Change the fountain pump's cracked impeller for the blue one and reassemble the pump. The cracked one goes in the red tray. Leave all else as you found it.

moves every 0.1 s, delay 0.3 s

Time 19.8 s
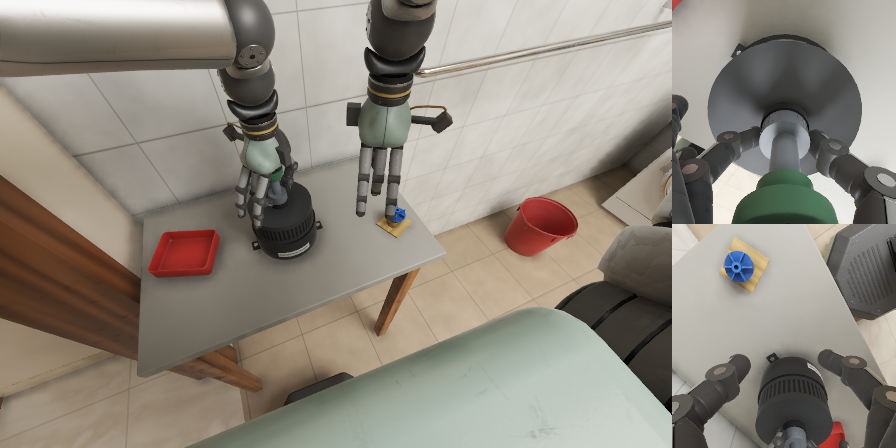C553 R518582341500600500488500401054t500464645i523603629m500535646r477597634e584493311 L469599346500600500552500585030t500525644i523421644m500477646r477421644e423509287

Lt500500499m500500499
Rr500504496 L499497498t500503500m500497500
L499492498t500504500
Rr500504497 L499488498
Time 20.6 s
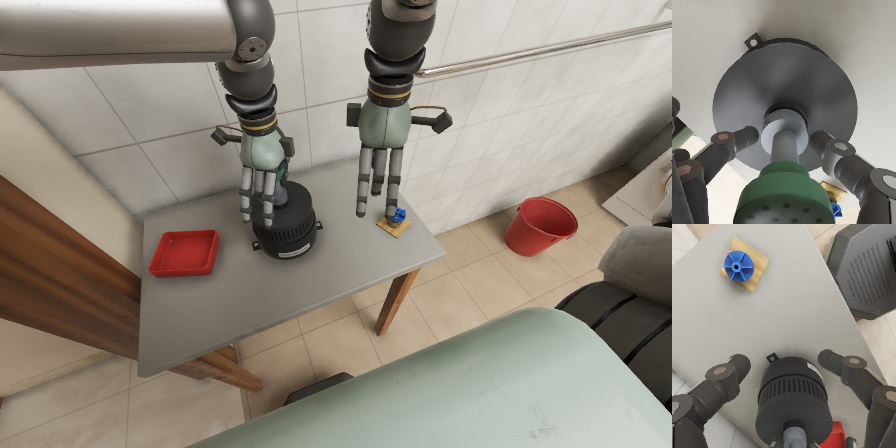C553 R518582341500600500488500401054t500464645i523603629m500535646r477599632e585493311 L469596346500600500528500596041t500531644i523416642m500472646r477416642e423508287

Lt500496500m500504500
Lm500504500
Lt500496500r500499500
hold
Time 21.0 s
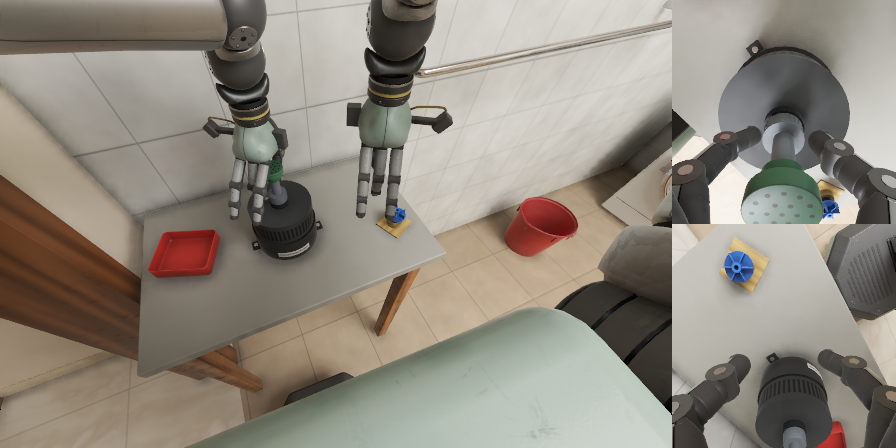C553 R518582341499600500488500401054t500464645i523603629m500535646r477603629e585493311 L466594347500600500528500596036t500528644i523400630m500475646r477400630e423505285

Lm500504499
Lt500489497i500501502m500519493r500504503
L499499503t500499501i500499500m500500501r500501500
L499500511t500494499i500501502m500508498r500501500
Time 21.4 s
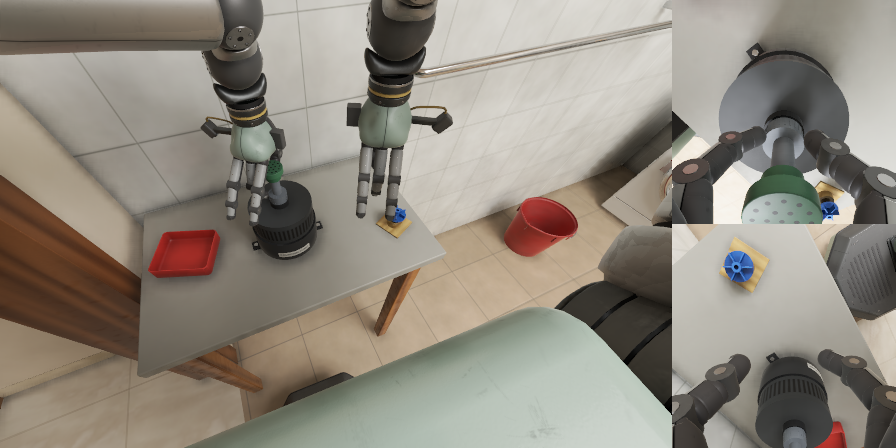C553 R518582341500600500488500401054t500464645i523603629m500535646r477603629e585493311 L465594347500600500528500596029t500525644i523398629m500478646r477397628e423505285

L508500511t500503502i500501500m500490504r500498498
L527499499i500501500
L530499483i500499499r500499500
L525499465m500495501r500499500
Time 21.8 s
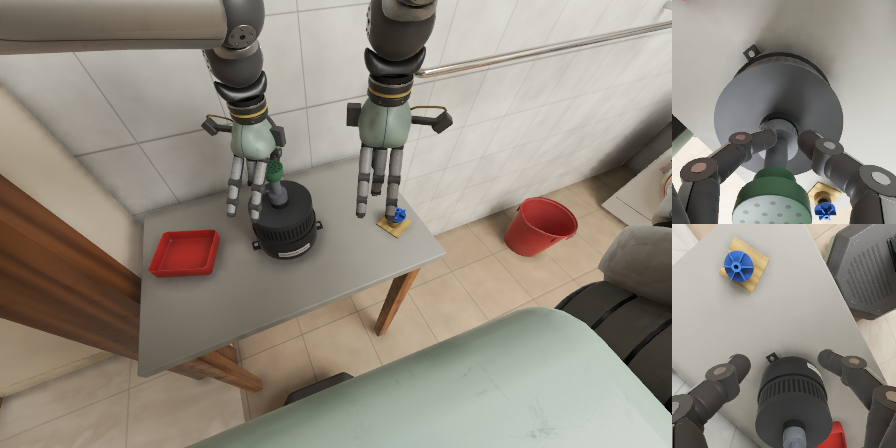C553 R518582341500600500488500401054t500464645i523603629m500535646r477603629e585493311 L465594350500600500528500596017t500520644i523397629m500485645r477399630e425506286

L511498464m500494502
L476498488m500498500
L468500512m500501500
L477501529t500496499
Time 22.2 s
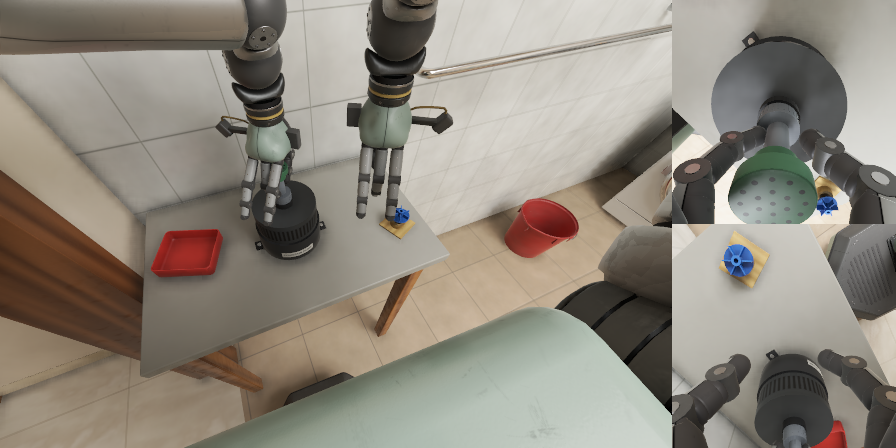C553 R519582341500600500488500401054t500464645i523603629m500535646r477603629e587493310 L474594344500600500529500596025t500522645i523397629m500479647r477397629e428505286

L501501527t500493498
L530499508t500497499
L535498484
L521498467
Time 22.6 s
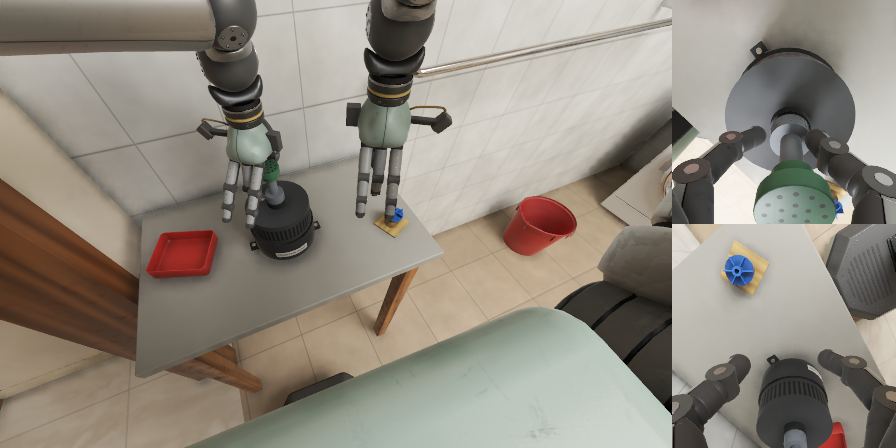C553 R518582341499600500488500401054t500464645i523603629m500535646r477603629e584493311 L464593347500600500529500596029t500525646i523397629m500478647r477397629e421506286

L492499471m500506499
L467499491m500502499
L465499512
L476500529
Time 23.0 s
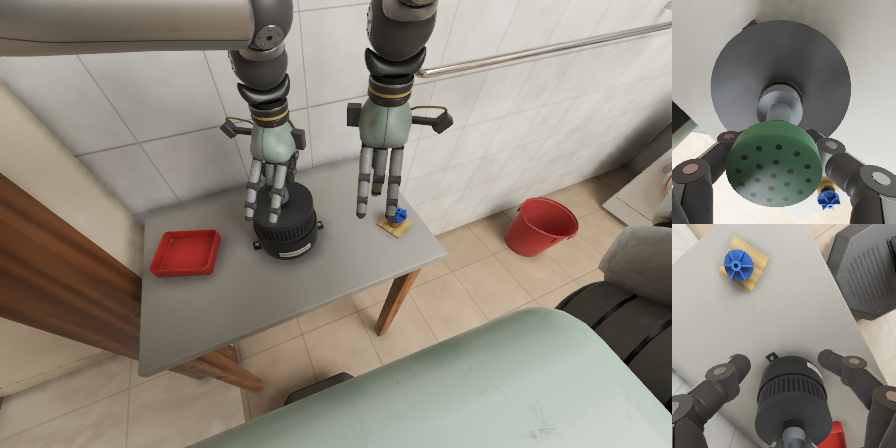C553 R518582341499600500488500401054t500464645i523603629m500535646r477603629e585493311 L474593344499600500529500596027t500522645i523397629m500477647r477397629e426506287

L505500526t500493499
L532499507t500498499
L535498485t500499500e517495500
L521497468m500503500e494486490
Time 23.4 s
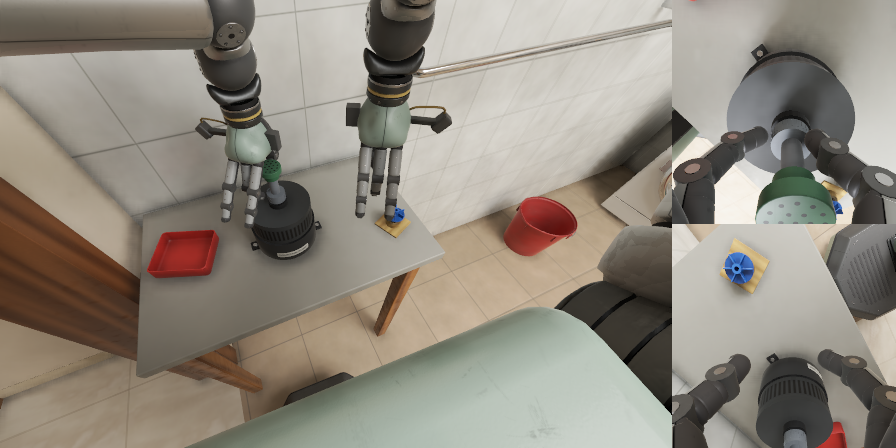C553 R518582341500600500488500401054t500464645i523603629m500535646r477603629e584493311 L464593347500600500529500596027t500525645i523397629m500480646r477397629e421506286

L492499471e477488487
L467499489e473495490
L464500512e487502498
L476500529e513507508
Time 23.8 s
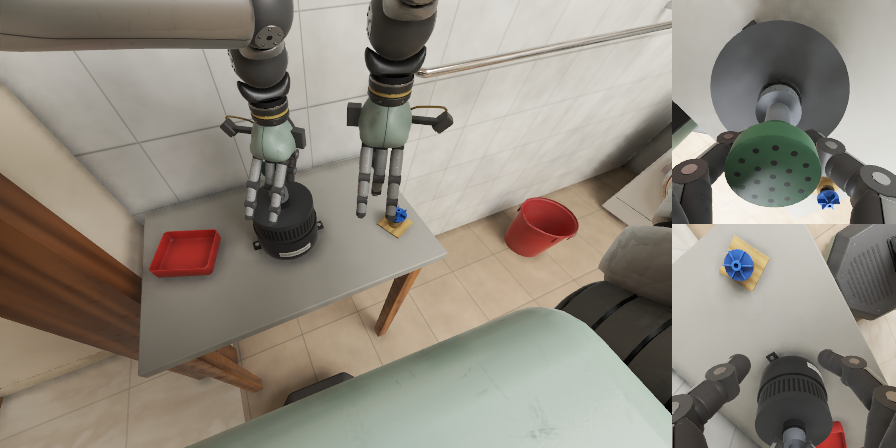C553 R518582341499600500488500401054t500464645i523603629m500535646r477603629e585493311 L474593344499600500529500596027t500522645i523397629m500477647r477397629e427504286

L505500526t500493498e528508512
L532498507t500497499
L534498485t500499500
L521498468
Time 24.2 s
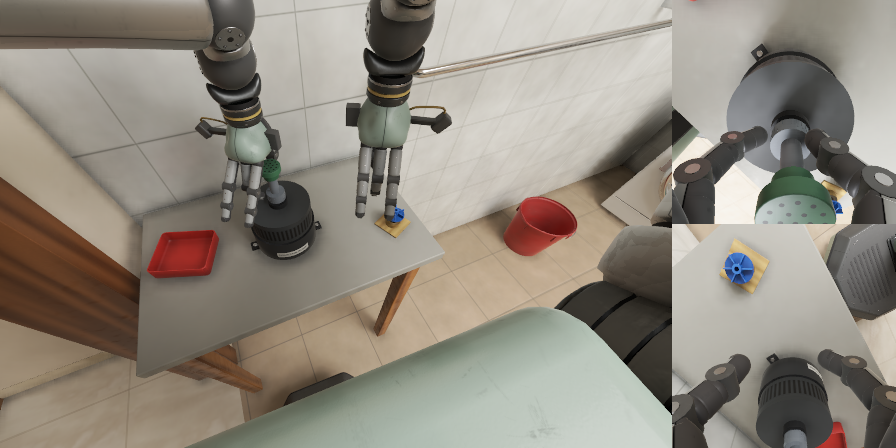C553 R518582341500600500488500401054t500464645i523603629m500535646r477603629e584493311 L464593348500600500529500596028t500525646i523397629m500479647r477397629e423503284

L491499471m500506499
L466499490m500502500
L465499512
L477500529
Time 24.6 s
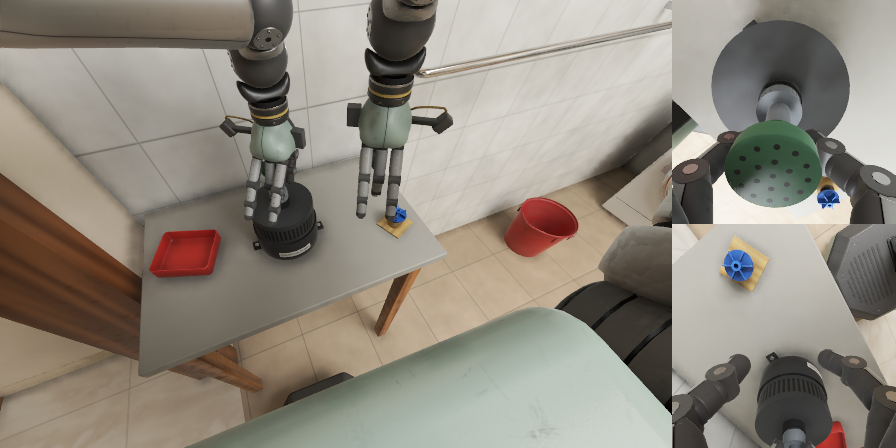C553 R518582341499600500488500401054t500464645i523603629m500535646r477603629e585493311 L474593344499600500529500596027t500523645i523397629m500478647r477397629e427503285

L505500526t500493498
L531499508t500497499
L535498486
L521498468m500503499
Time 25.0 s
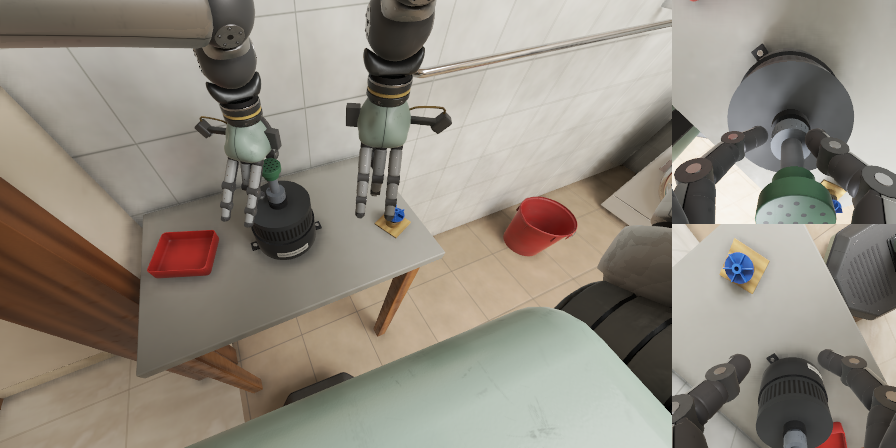C553 R518582341500600500488500401054t500464645i523603629m500535646r477603629e584493311 L464592347500600500529500596028t500525646i523397629m500479647r477397629e423504284

L492499471m500506498
L467499489m500502499
L465500507
L476501516
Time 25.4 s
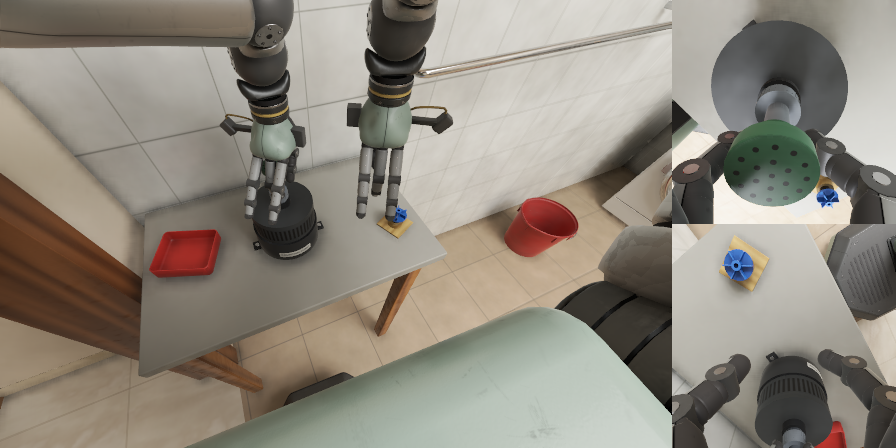C553 R518582341499600500488500401054t500464645i523603629m500535646r477603629e585493311 L474592344499600500529500596027t500523645i523397629m500478647r477397629e427504286

L495500513t500492498
L503498506t500497499
Lt500499500
hold
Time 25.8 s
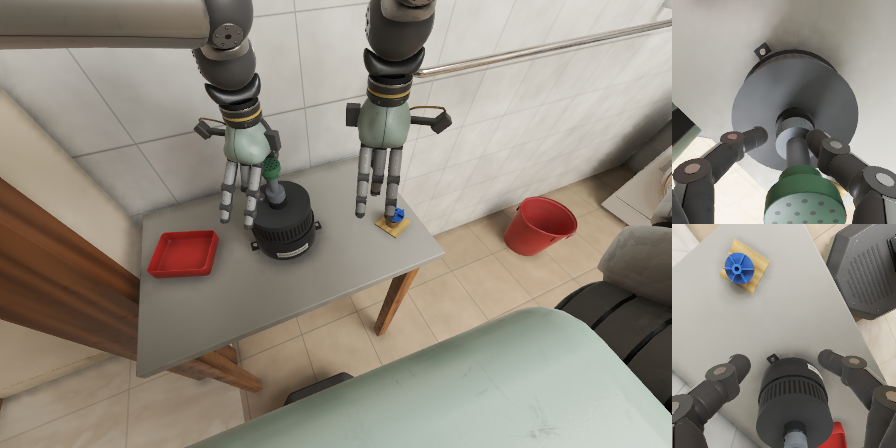C553 R518582341500600500488500401054t500464645i523603629m500535646r477603629e584493311 L464592345500600500529500596028t500525645i523397629m500479646r477397629e420504284

hold
L499500499
hold
L500500499
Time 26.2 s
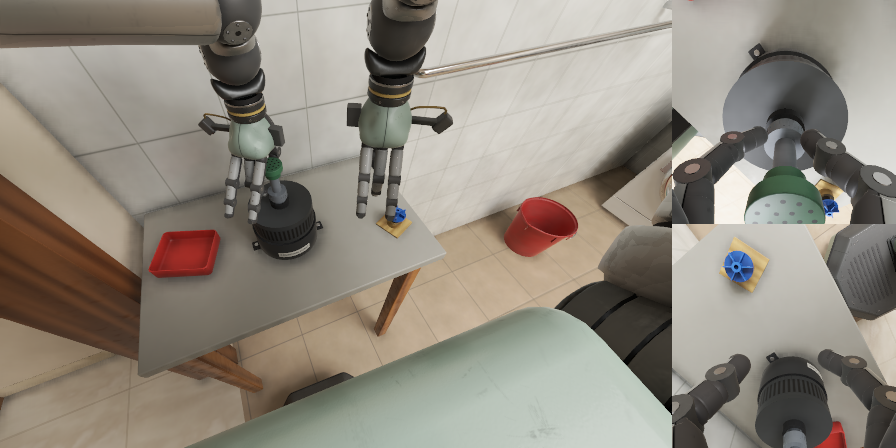C553 R518582341499600500488500401054t500464645i523603629m500535646r477603629e585493311 L465592347500600500528500596026t500523645i523397629m500479646r477397629e423504285

hold
hold
L499499499
hold
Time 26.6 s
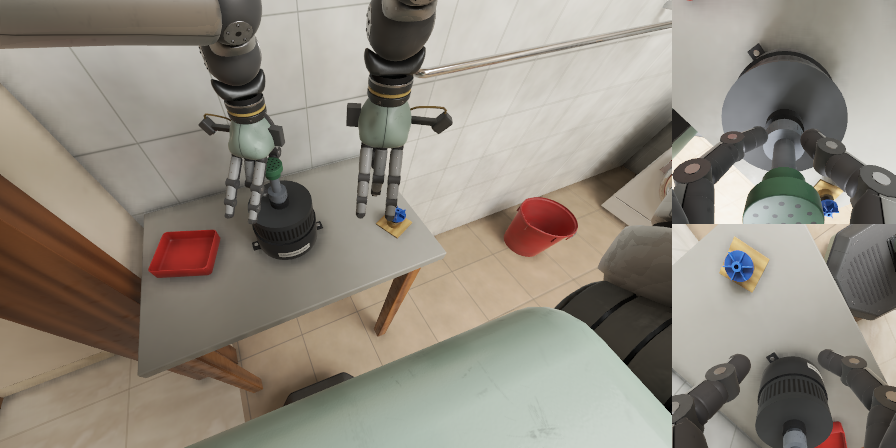C553 R518582341500600500488500401054t500464645i523603629m500535646r477603629e585493311 L465592347500600500528500596026t500523645i523397629m500479646r477397629e423504285

L499499500
L500499507
L502500513
L517500506
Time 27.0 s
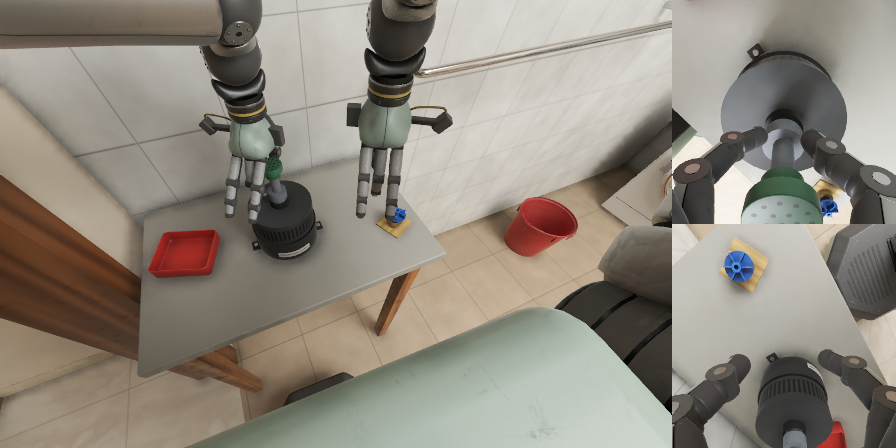C553 R518582341500600500488500401054t500464645i523603629m500535646r477603629e585493311 L465592347500600500528500596026t500523645i523397629m500479646r477397629e423504285

L532499493
L526498484m500501500
L514499480
L498499487
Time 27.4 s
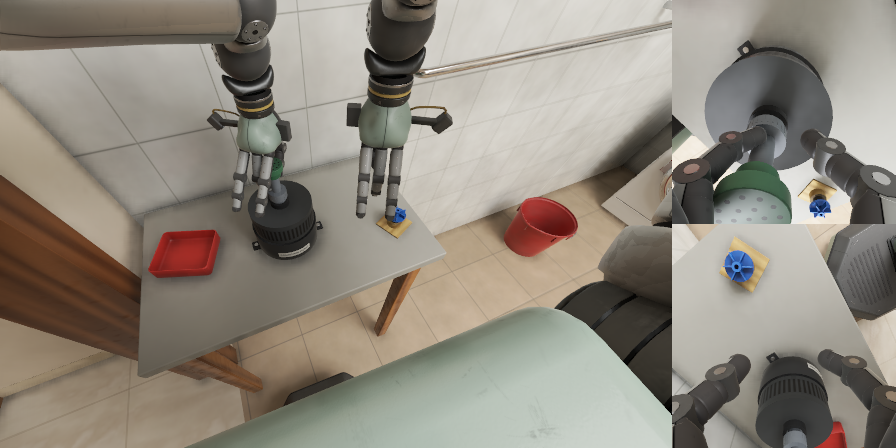C553 R518582341500600500488500401054t500464645i523603629m500535646r477603629e585493311 L468592351499600500528500596029t500523645i523397629m500476647r477397629e429505287

hold
hold
hold
hold
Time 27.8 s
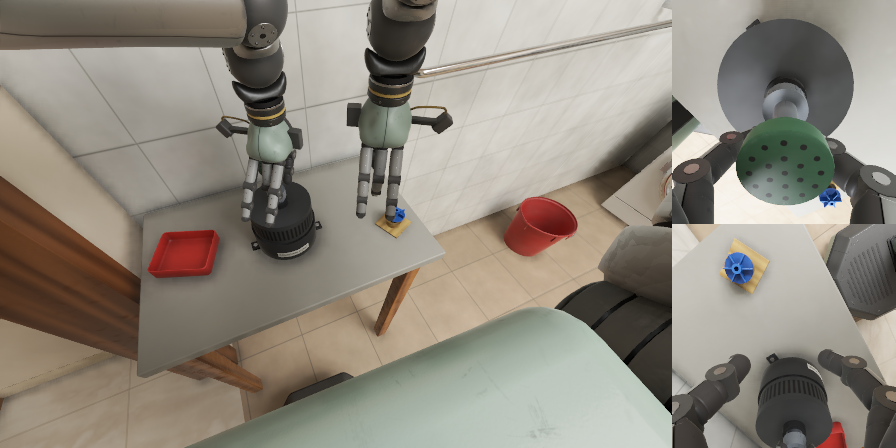C553 R518582341499600500488500401054t500464645i523603629m500535646r477603629e584493311 L473592345500600500529500596026t500523645i523397629m500479646r477397629e426504286

hold
L500499498
L500499498
hold
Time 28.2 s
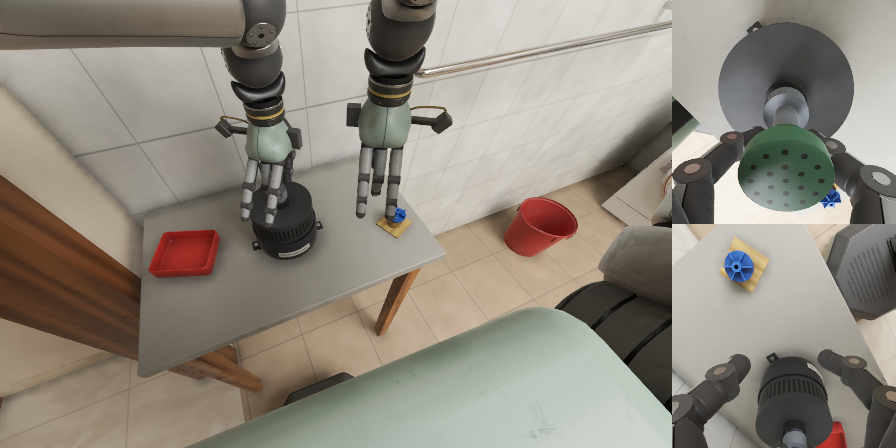C553 R518582341500600500488500401054t500464645i523603629m500535646r477603629e585493311 L473592345500600500528500596026t500523645i523397629m500479646r477397629e427504286

hold
L499499489e495496496
L496499482
L480499491
L466499505
L472500515
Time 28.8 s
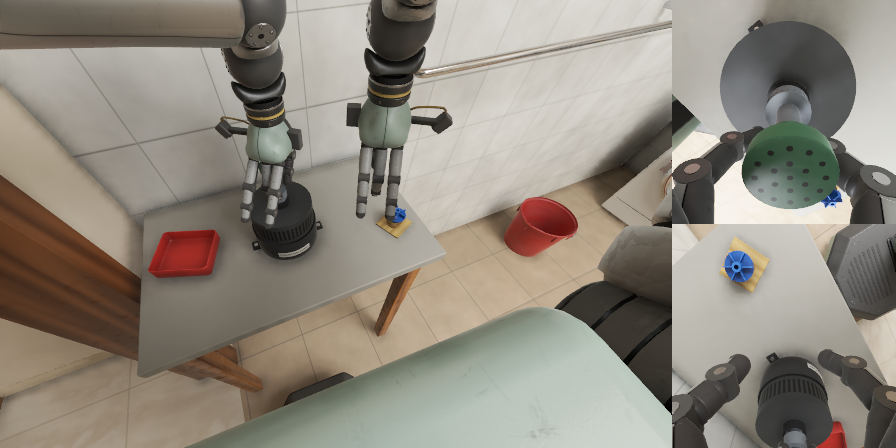C553 R518582341500600500488500401054t500464645i523603629m500535646r477603629e585493311 L473592343500600500528500596026t500523645i523397629m500479646r477397629e426503285

L484501516500497501500t500493498
L500500509t500494499
Lt500498499
Lt500499500
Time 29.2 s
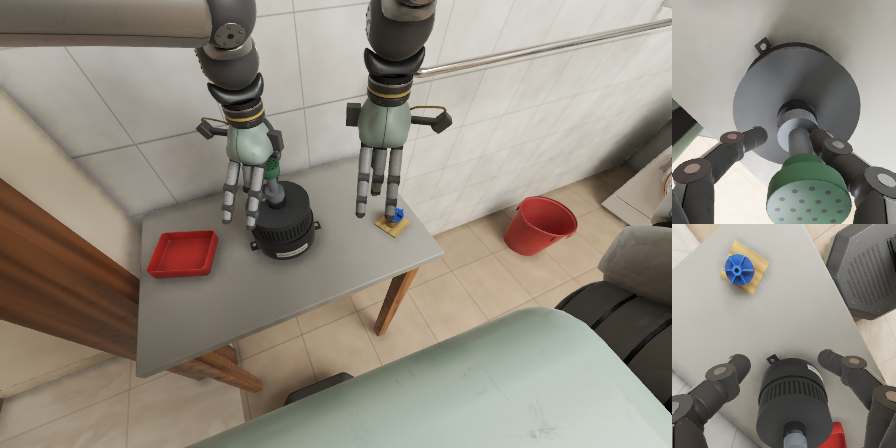C553 R517582341499600500488500401054t500464645i523603629m500535646r477603629e583493311 L464592344500600500529500596031t500527646i523397629m500479646r477397629e419503283

hold
hold
hold
L498500500
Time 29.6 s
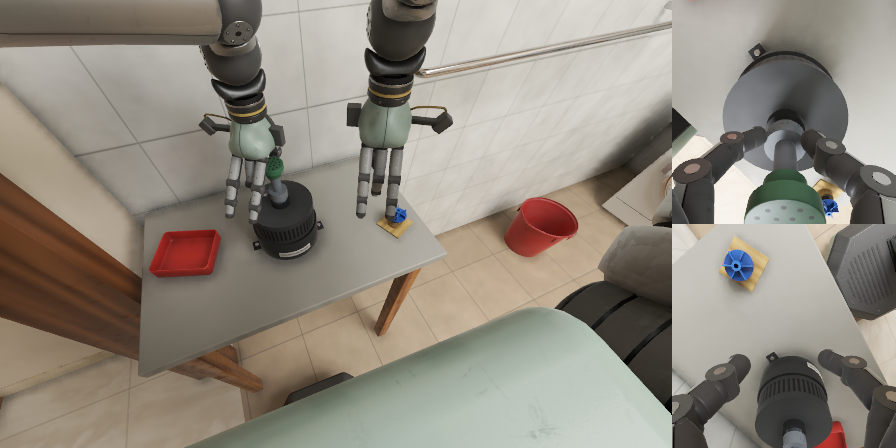C553 R518582341500600500488500401054t500464645i523603629m500535646r477603629e585493311 L465592347500600500528500596026t500522645i523397629m500479646r477397629e423504285

L498500500
hold
hold
L507498496t500498500m500501500
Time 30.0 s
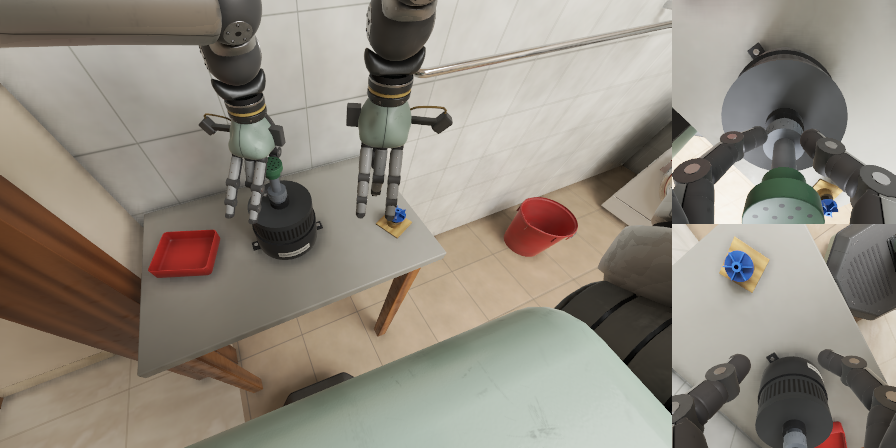C553 R518582341500600500488500401054t500464645i523603629m500535646r477603629e585493311 L465592347500600500528500596026t500522645i523397629m500479646r477397629e423504285

L513497494t500495500m500505500
L511497495
Lt500495500
Lt500495500m500505500
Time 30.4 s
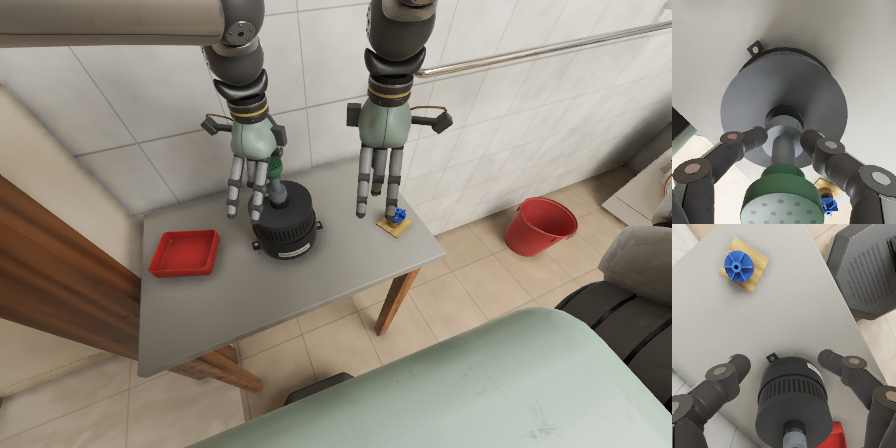C553 R518582341500600500488500401054t500464645i523603629m500535646r477603629e585493311 L467592347500600500528500596025t500522645i523397629m500479646r477397629e424504285

Lt500501500m500505500
Lt500499500m500501500
L499499498500497500500t500493497i500502502m500510496r500501501
L499499498500481500500t500485494i500506505m500519491r500504504e501502501
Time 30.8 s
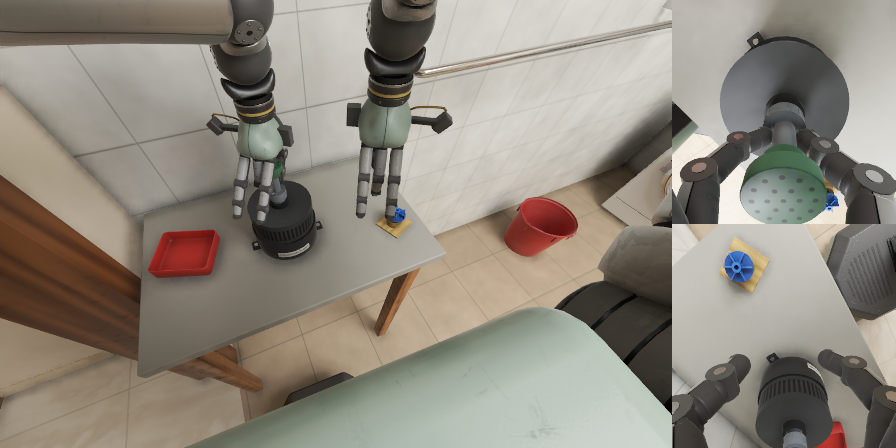C553 R518582341500600500488500401054t500464645i523603629m500535646r477603629e585493311 L469592346500600500528500596016t500518645i523397629m500484647r477397629e425503285

L500500499500465500500t500480491m500525487r500508506e502501501
L500499499500457500500t500482492i500506505r500508506e502502502
L500499499500456500500t500482492i500506505m500524488r500506505e502502502
L499499498500456501500t500483493i500506505r500507505e501502502
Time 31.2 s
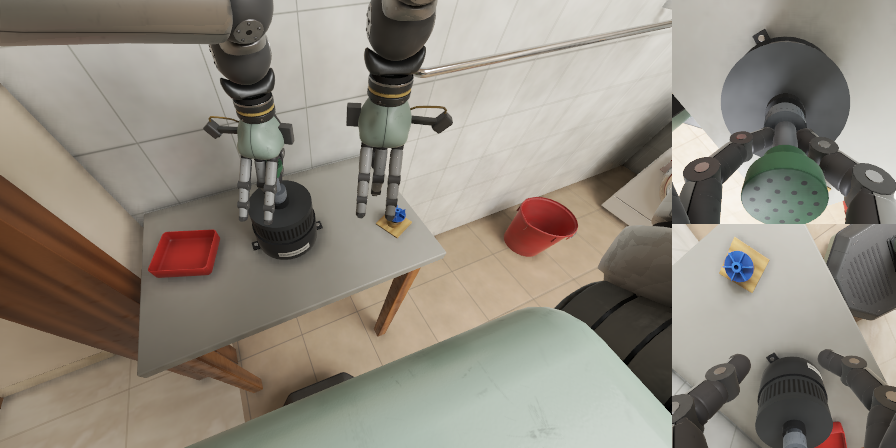C553 R518582341500600500488500401054t500464645i523603629m500535646r477603629e585493311 L469591346500600500509500600012t500517645i523400632m500487646r477399631e425503285

L500499498500456501500i500507505r500507504e502501501
L500499499500455500500r500506504e503499500
L500499499500455500500r500507504
L500499499500455500500i500504502r500507504e502501501
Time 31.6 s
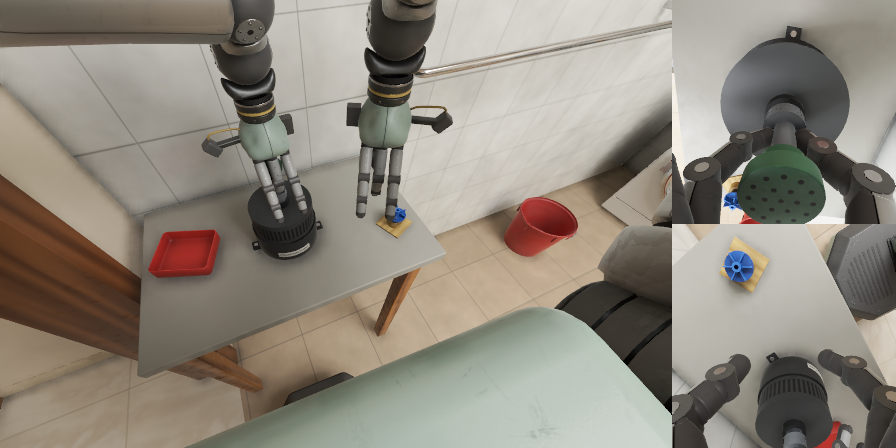C553 R518582341500600500488500401054t500464645i523603629m500535646r477603629e585493311 L469592346500600500447500585011t500516644i523407637m500486646r477408638e425504285

L499499499500458500500i500504502r500506503
L499497498500474500500i500505503r500504502
L499496498i500505503r500504502
hold
